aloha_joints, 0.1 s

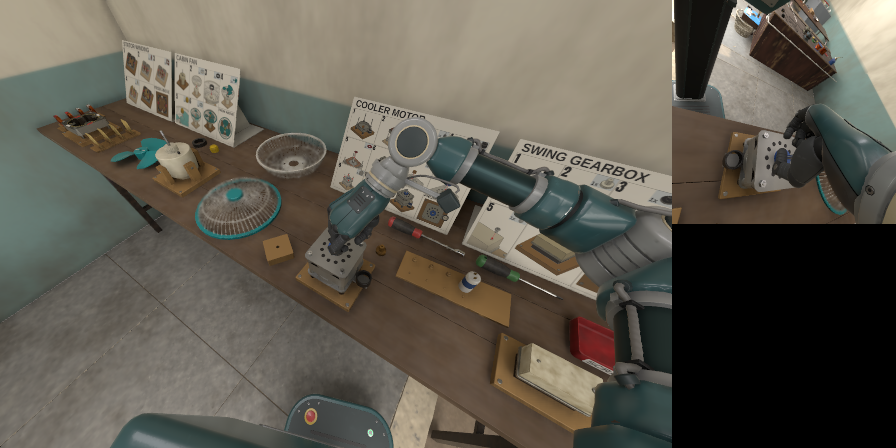R joints 84 32 -79 105 120 -78 -68, 400 42 175, 5 9 -99, -73 68 3, 7, tips 18 31 106, 18 63 108, 6 43 74, -10 40 66, -22 39 59. Torso joints 646. Base. Camera 130 13 564, 63 13 -76, 20 -98 0
[1.467, 0.559, -1.376, 1.827, 2.094, -1.362, -1.182, 0.08, 0.018, 0.031, 0.106, 0.018, 0.063, 0.108, 0.006, 0.043, 0.074, -0.010, 0.040, 0.066, -0.022, 0.039, 0.059, 0.646, 0.000, 0.000, 0.000]

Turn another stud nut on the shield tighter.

[1.488, 0.432, -1.391, 1.761, 2.111, -1.570, -1.461, 0.08, 0.017, 0.030, 0.106, 0.018, 0.063, 0.108, 0.006, 0.044, 0.074, -0.010, 0.040, 0.066, -0.021, 0.039, 0.059, 0.647, 0.000, 0.000, 0.000]
